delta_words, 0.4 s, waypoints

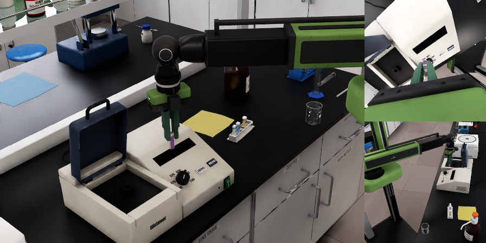R -58 787 1289, 1 100 0, 91 -1 41, 12. Camera 1813, -2 50 87, 100 3 0

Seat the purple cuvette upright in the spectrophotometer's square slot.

R left 127 down 11 near 94 ccw 21 close 3
